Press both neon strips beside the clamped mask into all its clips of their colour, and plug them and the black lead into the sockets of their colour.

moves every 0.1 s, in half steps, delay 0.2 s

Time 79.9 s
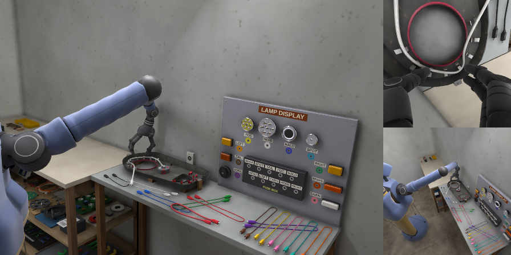C516 R432682746474596495417475450078t500449677i515549678m485550679e456563640

R500518494494488496500
R502510502
R499502508
R497498510
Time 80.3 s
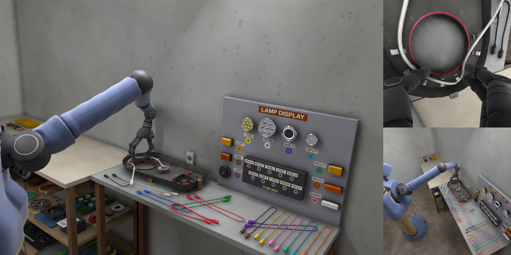C516 R433686743480597484425474440077t500450677i515549678m485550679e446559649

R497502510t500498500
R499506508
R500508504
R498504500t500498500
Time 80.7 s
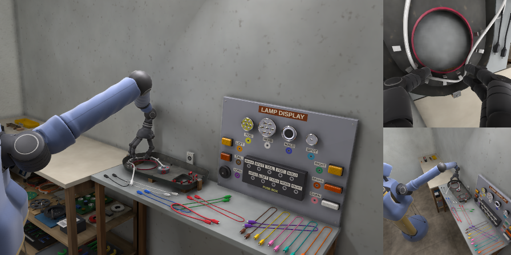C516 R432687745480597484425474440077t500450677i515549678m485550679e444560652

R498502500
hold
Rt500498500
hold
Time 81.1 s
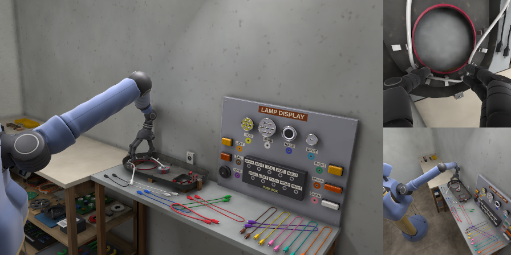C516 R433689746480597484425474440078t500450676i515549678m485550679e443561653

hold
R496494498t500507493i500492492m500492492
R496492496t500512488i500488487m500488487
R498488494t500513485i500487483m500487483
R501482492t500509493i500488489m500489488
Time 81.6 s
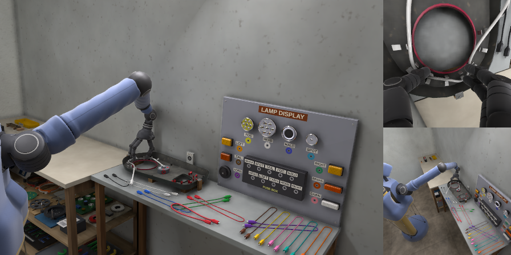C516 R433689746480597484424474440075t500450675i515548677m485548677e443561653

R499476488498502502500t500499504i500489494m500489493
R497474482496506504500t500492510i500490498m500489498
R494484469489518507500i500488499m500488499
R489496453481528513500t500501499i500498499m500499499
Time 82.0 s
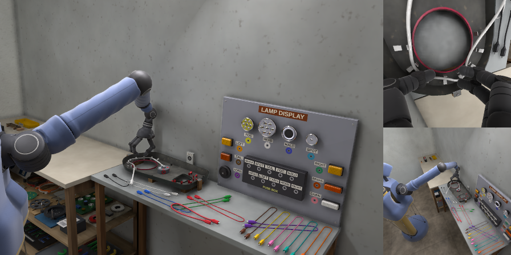C516 R432686745479596484424473440046t500463664i515531661m485532660e444559651

R486508439475534516500t500516488i500495498m500496498
R485518435473536516500t500512487i500496500m500496500
R484524441479528512500t500512491i500496501m500496501
R486524449485518509500t500506496i500497501m500497501
